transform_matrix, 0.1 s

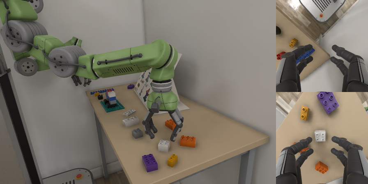R 454 -482 45, -1 0 -100, -74 67 0, 50, tips 18 -33 147, 18 33 146, -18 33 147, -18 -33 147. L 277 274 76, 0 0 -100, -69 72 0, 50, tips 19 33 146, 18 -33 146, -18 -33 146, -18 33 146. Base. Camera 199 -948 363, 34 89 -31, 92 -38 -8
right matrix: -0.670 -0.742 -0.005 0.454 -0.742 0.670 0.000 -0.482 0.003 0.004 -1.000 0.045; gripper: 0.050; thumb: 0.018 -0.033 0.147; index: 0.018 0.033 0.146; middle: -0.018 0.033 0.147; ring: -0.018 -0.033 0.147
left matrix: -0.721 -0.693 0.001 0.277 -0.693 0.721 0.003 0.274 -0.003 0.002 -1.000 0.076; gripper: 0.050; thumb: 0.019 0.033 0.146; index: 0.018 -0.033 0.146; middle: -0.018 -0.033 0.146; ring: -0.018 0.033 0.146
base: 0.000 0.000 0.000

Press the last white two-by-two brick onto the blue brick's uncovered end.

right matrix: -0.670 -0.742 -0.004 0.456 -0.742 0.670 0.000 -0.485 0.003 0.003 -1.000 0.038; gripper: 0.040; thumb: 0.018 -0.027 0.147; index: 0.018 0.028 0.146; middle: -0.018 0.028 0.147; ring: -0.018 -0.028 0.147
left matrix: -0.721 -0.693 -0.004 0.288 -0.693 0.721 0.000 0.272 0.003 0.003 -1.000 0.076; thumb: 0.018 0.034 0.147; middle: -0.018 -0.034 0.147
